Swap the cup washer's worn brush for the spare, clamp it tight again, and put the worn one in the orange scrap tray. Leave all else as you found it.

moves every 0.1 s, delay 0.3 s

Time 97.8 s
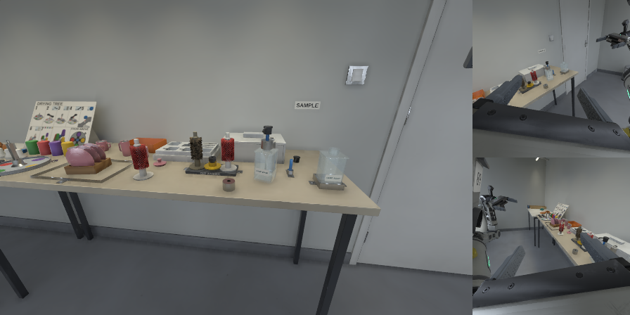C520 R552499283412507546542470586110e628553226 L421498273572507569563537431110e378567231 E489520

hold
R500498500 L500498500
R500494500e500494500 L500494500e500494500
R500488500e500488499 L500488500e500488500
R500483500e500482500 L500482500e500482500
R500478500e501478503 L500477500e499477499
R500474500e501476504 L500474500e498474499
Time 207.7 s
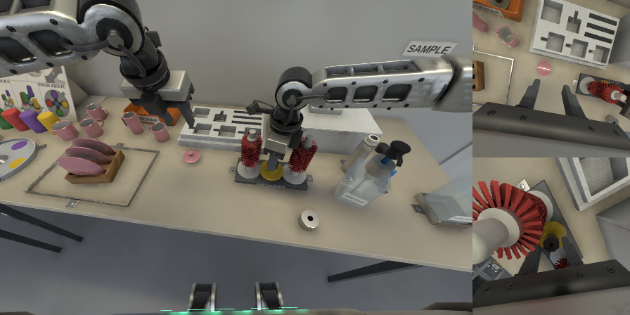C550 R527595320500600500520500598042e593525296 L467566327507595530599497488044e397520282 E499550

R500502500500477500500
R500504500500484500481
R500503500500508500500
R500501500500533500500e497496501
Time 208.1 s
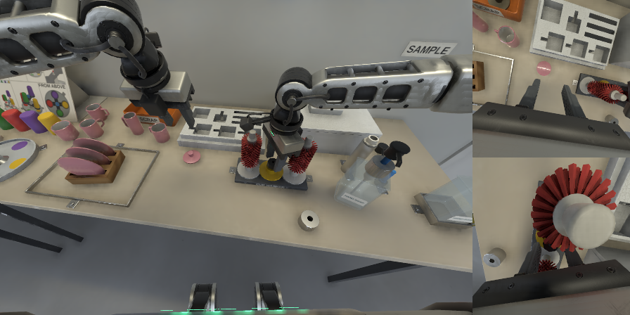C550 R527596320500600500462500593042e593526296 L467566327507595530599497488044e397520282 E499550

R500501500500549500500
R500501500500555500500
R500501500500555500500
R500501500500552500490
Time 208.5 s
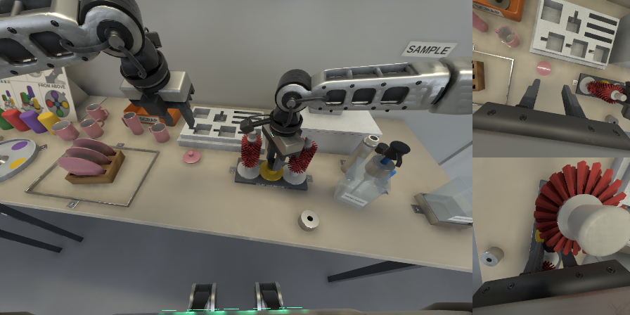C550 R527596320500600500483500599030e593525296 L467565327507595530599497488044e397520282 E499550

R500501500500540500500
R500501500500522500512
R500501500500493500500
R500501500500467500500
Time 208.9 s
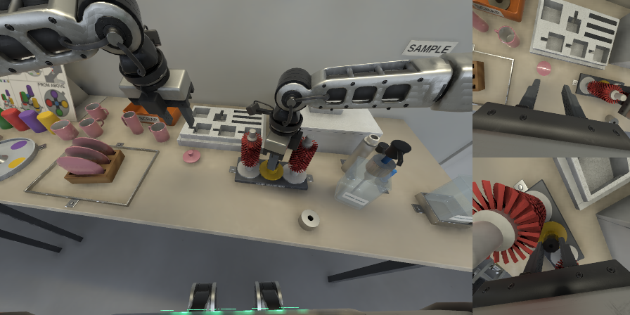C550 R527596320500600500561499579030e593525296 L467565327507595530599497488044e397520282 E499550

R500500501500451500500e500498500
R500500501500445500500
R500501501500445500500
R500501500499448500500
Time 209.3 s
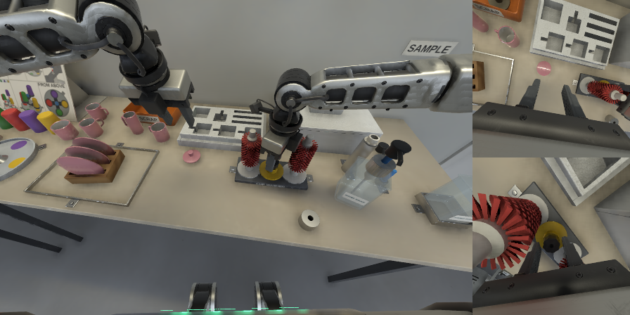C550 R527596320500600501539499592042e593525296 L467565327507595530599497488044e397520282 E499550

R500500500499460500500
R500500500500478501481
R500500500500507501500
R500500500500533500500e500498500
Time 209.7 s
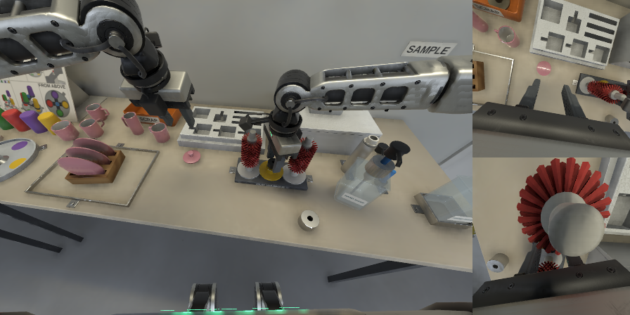C550 R527596321500600500464500593042e593526296 L467566327507595530599497488044e397520282 E499550

R500500500500549500500
R500500500500555500500
R500500500500555500500e500499500
R500500500500552501490
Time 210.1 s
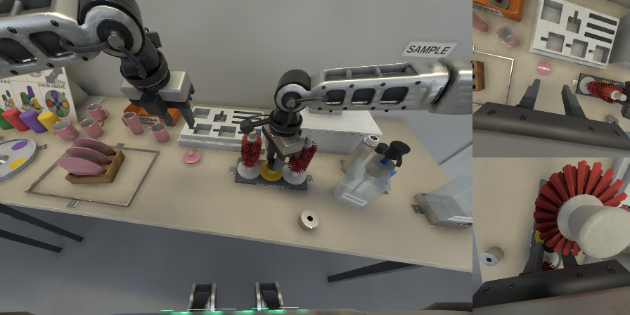C550 R527597320500600500484500599031e593526296 L467566327507595530599497488044e397520282 E499550

R500500500500540501500
R500500500500522500511
R500500500500493500500
R500500501500467500500
